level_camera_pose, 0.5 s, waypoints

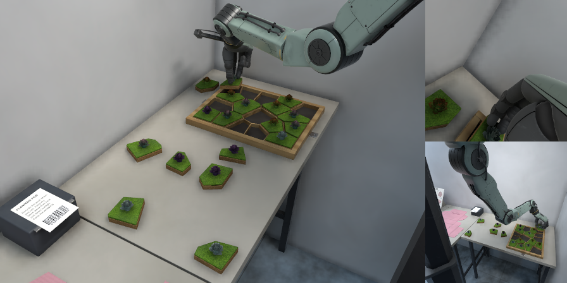R 79 600 1185, 0 100 0, 37 0 93, 26, tips 20 34 148, 31 79 150, 8 78 150, -13 50 69. Base. Camera 671, 1 59 80, 100 -2 0
R520650546500600500537500593026t500500500i500500500m500500500r500500500 B500500500

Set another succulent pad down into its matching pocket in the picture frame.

R520651546500600500534500594011t501505499i500497499m500498499r500500501
